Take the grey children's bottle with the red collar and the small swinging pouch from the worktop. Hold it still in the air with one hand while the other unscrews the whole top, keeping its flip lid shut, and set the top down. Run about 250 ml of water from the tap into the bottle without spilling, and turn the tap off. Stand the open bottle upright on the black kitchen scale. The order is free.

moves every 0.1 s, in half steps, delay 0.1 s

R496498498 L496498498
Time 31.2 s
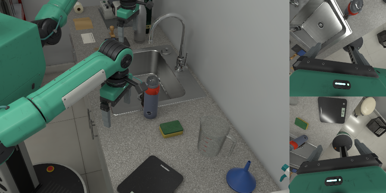C541 R486661415499600501456500410110e421618349 L487657532499600499456499410110e432612607

L497498500
L499500501500502500500
L498502504497506500500
L500504506497510500500e501516507
L502508509494516500500e501520507
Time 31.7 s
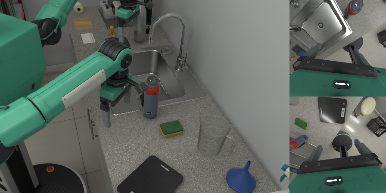C541 R486661415499600501456500410110e421618349 L487658533499600498453498411110e432614608

R497498500 L504512510494520500500e501524510
L507514510492524500500e504532510
L508518512492528500500e507540510
L509522510492534500500e509546510
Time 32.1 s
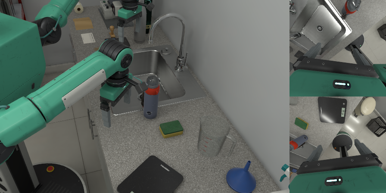C541 R486661415499600501456500410110e421618349 L489661535499600493441494420110e431621610

L511526506490538498500e514552509
L513528502487542498500e520558507
L516532496489548497500e524560505
L516534491489552497500e530558500
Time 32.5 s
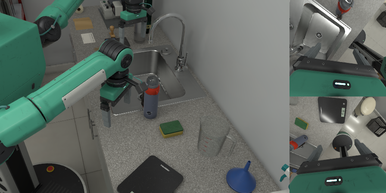C541 R486661415499600501456500410110e421618349 L493666536496599485420488441110e434631612

L518534484489556494500e534558496
L521532478490558493500e541560492
L520532471489564491500e546556488
L520532465491566490500e550548484
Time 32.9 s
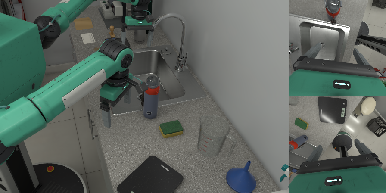C541 R486661415499600501456500410110e421618349 L497674533493598480403489479110e441643611

L523528460492568488500
L522524456493570487500
Re504502504 L521522451496570487500e558528469
L522516450498570486500e559518467
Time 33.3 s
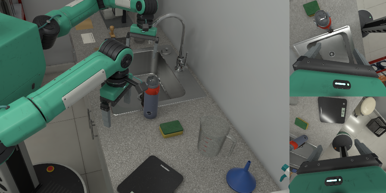C541 R486661415499600501456500410110e421618349 L502680524490597478404497528110e451650606

L522510447499574484500e564508460
Re503502503 L521508449501572486500e560500459
L520504454502566485500e553492463
Re503504503 L519498458505564485500e547486462
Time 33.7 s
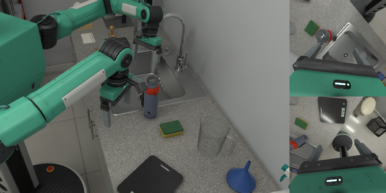C541 R486661415499600501456500410110e421618349 L507683514490598482430505571110e462650598

Re503504503 L517496463506560486500e544480462
L516494467508554488500e537478466
L514492471508550488500e534476466
L514490477509544489500e528476471
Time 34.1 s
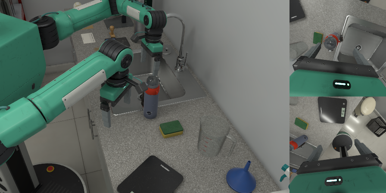C541 R486661415499600501456500410110e421618349 L511682506493599490466507594110e470646591

L512488481509540492500e525472471
L511490485507534493500e521476475
L508490488507528493500e516480479
L505492490506520495500e514482482
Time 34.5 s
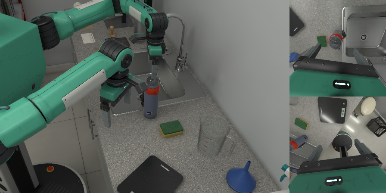C541 R486661415499600501457500410110e421618349 L514681503498600497493503600110e474641586

L503492492504514496500e509488489
L502494496501508499500
L499496499501504499500
hold
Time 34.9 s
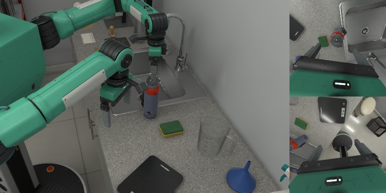C541 R486661415499600501456500410110e421618349 L516680502500600500503500600110e475639585

hold
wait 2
L494496497
L493494498
hold
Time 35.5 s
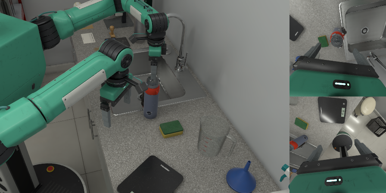C541 R486661415499600501457500410110e421618349 L515680502500600500503500600110e475639585

L496498498
hold
hold
R490504495506500500500 L496506498
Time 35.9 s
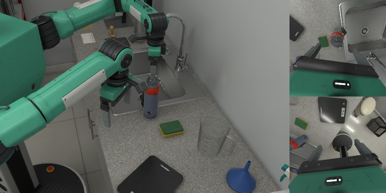C541 R486661415499600501456500410110e421618349 L515680502500600500503500600110e475639585

R481514491513502502500 L496520498500500500493
R471526483521504505500 L496540496
R463532477527506505500 L496558496500500500497
R459538476532506506500 L496564496
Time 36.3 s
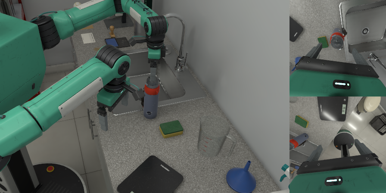C541 R483664414497600509455507411110e418623344 L515684501500600500503500600103e475640585

R456538475534506507500 L496560498
R461532479529504506500 L496550498
R468526483524504505500 L497544500e503508497
R481516491514502503500 L497538500e503504497
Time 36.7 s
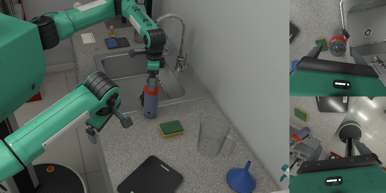C541 R474672408494594533451526417110e407637330 L515698501499600500503500600100e475644585

L499532501
R494500500501500501500 L497524500
hold
R496498498
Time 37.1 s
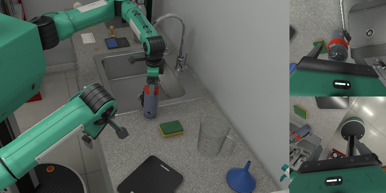C541 R473674408493593537450529419110e406639328 L515704501500600500503500600100e475645585

hold
hold
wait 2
R494498500
hold
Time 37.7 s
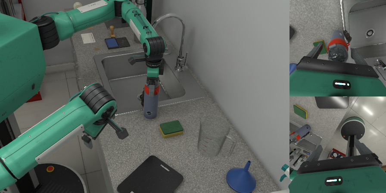C541 R473674408493593537449529419110e406639328 L515705501500600500503500600100e475645585

hold
hold
R486508494510502502500 L497498500500500500460
R475520488520504504500 L497498500500500500460
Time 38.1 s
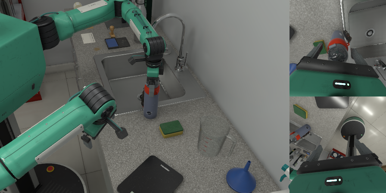C541 R473673408493592537449529419110e405640327 L515705501500600500503500600098e475645585

R465532480529504506500e451548461 L497498497500500500460
R461536479535506506500e444560459 L497496497501502499460
R458538478536506507500e438570462 L496496498500502500490
R458540478536506507500e438570468 L497496500499500499490
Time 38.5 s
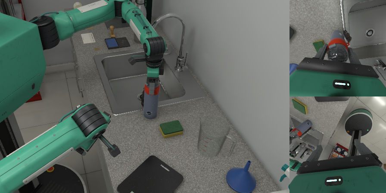C541 R467679405492584554446541427110e397648321 L515705501500600500503500600068e475645585

R460538480536506507500 L497496500499498499490
R458538478536506507500
R460536477535506509500
R460536477536506510500 L497494500500502500500
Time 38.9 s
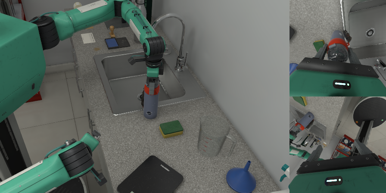C541 R458688400491564576439557445110e379664314 L515705501500600500503500600068e475645586

R460536477538506509500 L497478500500508500500
R460536477536506507500 L497456500500516500500
R463536480536506507500 L497432497500526500500
R467534484536506507500 L493418493500534500500
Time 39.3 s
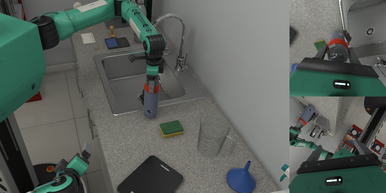C541 R451695396491544589434565461110e369673313 L515701501500600500509500600068e475645586

R475532493536506507500 L487420482500536500500
R483528499536506507500 L479434468501538499500
R491520505536506507500e487540512 L467456449501538499500e527476464
R494516508536506507496 L458470433500538500500e533478453
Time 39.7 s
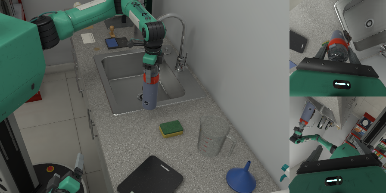C541 R446703394495516599429569485110e359684314 L512685496500600500537500593068e478640581

R497512511536506507500 L449480424500538500500e536482448
R498512513535506509500 L448482423500536500500e536480442
R501512516536506507500 L448482423500536500500
R504512516536506507496 L448484423500538500500
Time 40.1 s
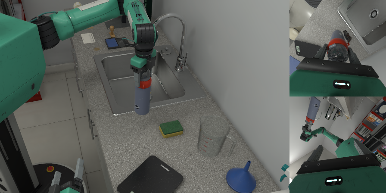C541 R446705396499493600425566504106e358691317 L503682483500600500558500582068e483636573

R505512517536506507500 L450486421500538500500
R506512519536506507500 L450486421500538500500e533480424
R506512519536506507500 L450484421500536500500
R506512519536506507497 L448482423500536500500
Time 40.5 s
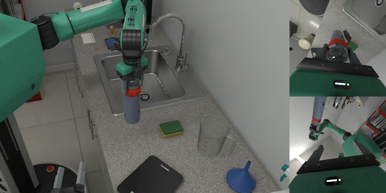C541 R447708399504467594423559524102e358702323 L493679466500600500578500563068e490633559

R508510517538506509500 L447484421499538501500
R509512519538506509500 L447484421500538500500e522486412
R509514522535506509500 L449484424500538500500e517482412
R512516525536508507496 L448484423500538500500e512482410
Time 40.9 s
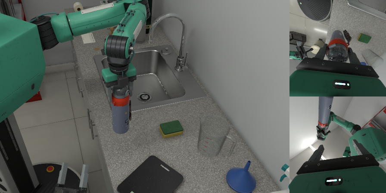C541 R450711403511441580421544543099e359716334 L481676448500600500593500537068e496628537

R515514525536508507500 L448486423500538500500e510488410
R515514525536506507500 L448484423500536500500e505490408
R516514526535506509500 L448484423500536500500e501490409
R516514526536506507496 L451484426500536500500e495490409
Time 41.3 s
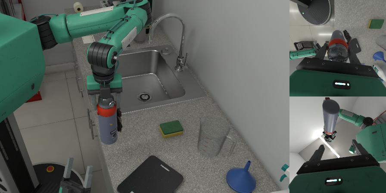C541 R453715408519423562421526556095e360727346 L470673432500600501599500510068e497626518

R517514525536506507500 L456486434499532499500e493492422
R516514523535506509500 L465488450499524499500e493496439
R512512522529506508500 L480492472499514501500e496500466
R509508519522506504500
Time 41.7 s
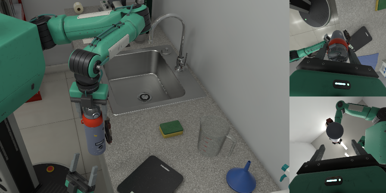C541 R457718413526412539423506564091e362736359 L462671419500600500599500489068e496624505

R505504512513502502500
hold
hold
hold
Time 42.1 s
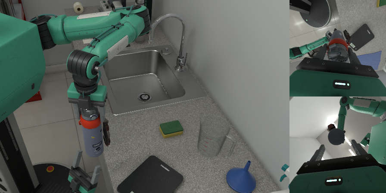C541 R458719415527409532424500565091e362738363 L462671419499600500599501488068e496624505

R499498501
hold
R501498504 L498498504
L500498506
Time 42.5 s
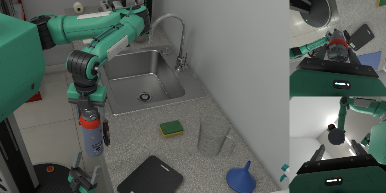C541 R458719415527409532424500565091e362738363 L462671419499600500599501488068e496624505

hold
hold
hold
R505488509500502500500e510498499
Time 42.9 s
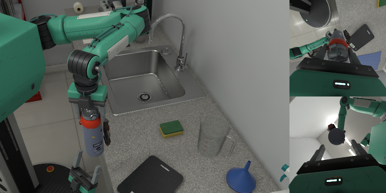C541 R458719415527409532424500565091e362738363 L462671419499600500599501488068e496624505

R511478515e517498501
R515470519
R516466521
R513464518
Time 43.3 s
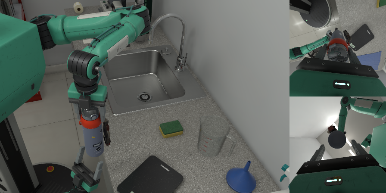C541 R462714418528409532425500566091e365737364 L462671419499600500599501488068e496624505

R511466515
R508470512
R504472510
R501482507
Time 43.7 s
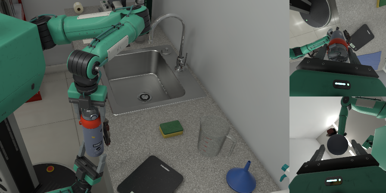C541 R464708420528409532425500566091e366737364 L462671419499600500599501488068e496624505

hold
hold
R499500501500500500460
R499500501500500500460
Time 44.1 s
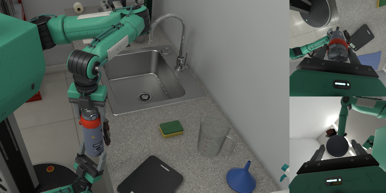C541 R464707421528409532425500566078e367737364 L462671419499600500599501488068e496624505

R499498501500500500460
R499498501500500500490
R497498500500500500490
R497498500500500500490
hold
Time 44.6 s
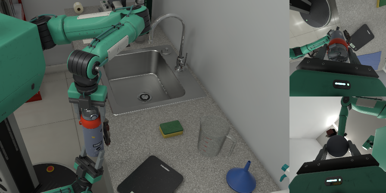C541 R464707421528409532425500566067e367737364 L462671419499600500599501488068e496624505

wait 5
L497496503501500499500
hold
hold
hold
L499496501500480497500
L499496501500454497500
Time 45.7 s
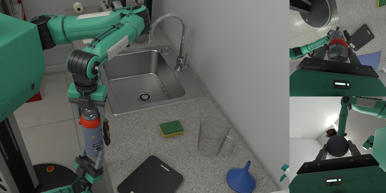C541 R464707421528409532425500566067e367737364 L462671419499600500599501488068e496624505

L499496501499422499500e496482504
L499496501499400499500
R497498500 L500496503499390499500e493472507
L499496501499390499500
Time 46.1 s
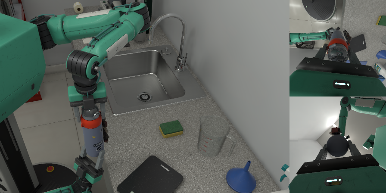C541 R464707421528410532424499565066e366737363 L462671419500600501590500543068e494620506

L499496501497392497500e491472505
L499496501497392497500
L500496503497392497500e490470507
L500496503497394497500
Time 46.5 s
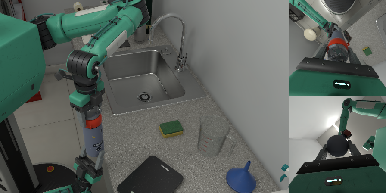C541 R464707421529410532425500566066e366737363 L462671419499600500543500590068e493616507

L500494503497392497500e487466504
L500496500499394499500
L500496500499392499500e484464501
L500496500499392496500
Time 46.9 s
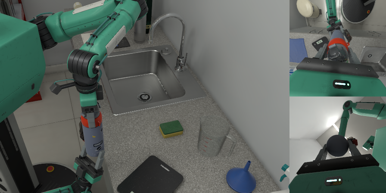C541 R464707421529410532425500566066e366737363 L462671419499600500469499595068e491610508

L500494503499392496500e482462501
L500494503499394496500
L500494503499394496500e479462500
L500496503499394496500e476460500
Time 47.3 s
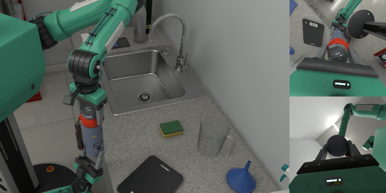C541 R464707421528410533425500566066e366737363 L462671419498600501412498547068e488603508

L501496501497394494500
L501494501497392494500e472456496
L501494501500394494500
L500494503500394494500e466454493
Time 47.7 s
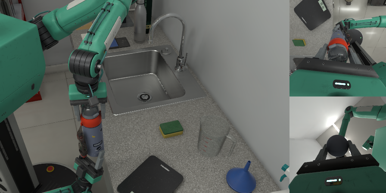C541 R464707421528410532425500566066e367737364 L462671419498600500407498463068e482593508

L501496504500394494500
L501494504500394494500e461452490
L500494503500394494500
L500494503502394496500e454450482
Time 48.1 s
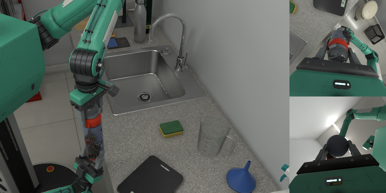C541 R464707421528409532425500566066e367737364 L462671419498600499449498414068e477587508

L498496504502394496500
L498494504503392497500e464468484
L498494504501392499500e479484489
L500496503501398499500e493496493
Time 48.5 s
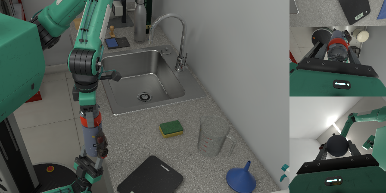C541 R464707421528409532425500566066e366737364 L462671419499600499523499403068e468578505

L500496503501414499500
L500496503501436499500
L497494503501466499500
L497496503500488500536
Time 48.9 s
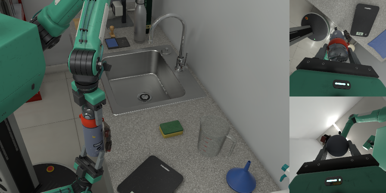C541 R464707421529409532425499566066e366737364 L462671419500600500577500436068e465575504

hold
hold
hold
hold
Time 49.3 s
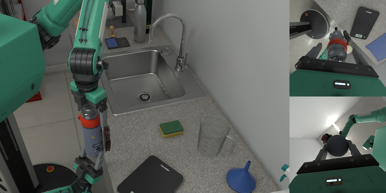C541 R464708420528409532425500566066e366738364 L462670419499600500579500438104e465575504

hold
hold
L497498503501522499500
L499498501501548499500
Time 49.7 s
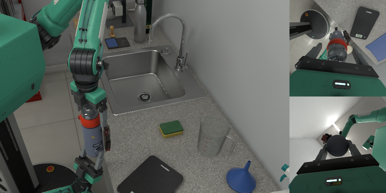C541 R464707420528409532425500566066e366737364 L462670419500600500578500437104e466576504

L499500501500576500500e535532509
L499500501501594501500
L497500503503606500500e543544509
L497500503503610500500
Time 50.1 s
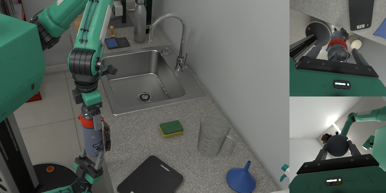C541 R464707420528409532425500566066e366738364 L462670419500600500531500405104e473583506

L497500503500610500500e539544507
L499498501501608501500
L499498501503608500500
L497500500503608500500e530544500
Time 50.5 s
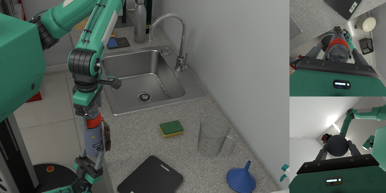C541 R464707420528409532425500566066e366737364 L462670419500600500463500407104e479590508

L497500500500608500500
L496498501501608501500e525538501
L497498503503608500500
L499500501501608499500e521538497
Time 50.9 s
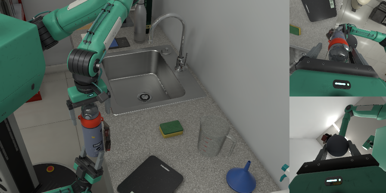C541 R464707420528409532425500566066e366737364 L462670419500600500405500470104e486600508

L499500501503608500500
L499498501501606501500e517536498
L496498501501586501500
L496500501500564500500
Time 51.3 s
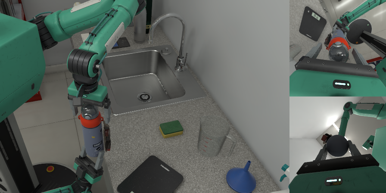C541 R464707420528409532425500566066e366737364 L462670419499600500410499544104e490607508

L496500501500534500500
L499500501500512500500
L499498501
hold
